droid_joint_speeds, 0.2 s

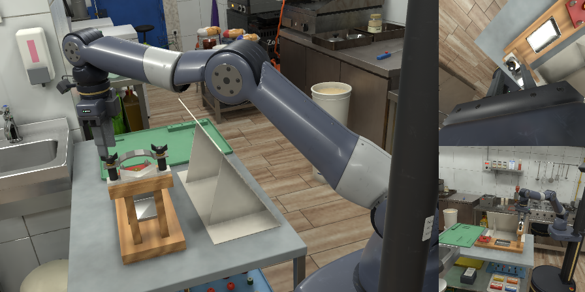R joints -39 58 20 0 101 -19, 554 396 1169, 0 1 -100, 84 -54 0, 37. Torso joints 585. Base. Camera -334 509 1556, 82 -36 -43, -44 -89 -8

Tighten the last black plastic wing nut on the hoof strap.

[0.00, -0.02, 0.22, 0.01, -0.20, -2.21, 0.67, 0.000, 0.000, 0.000, 0.00]
